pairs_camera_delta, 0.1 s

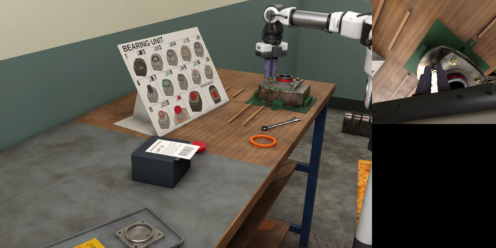R 315 -186 1559, -1 93 38, 93 -14 35, 13. Base. Camera 1360, 0 -93 -38

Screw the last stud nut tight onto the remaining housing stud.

position x=+3 y=+0 z=+0 rotation rx=+0.0 ry=+17.1 rz=+7.0 grip=+6 | base forward=+0 left=+0 turn_left=+0.0
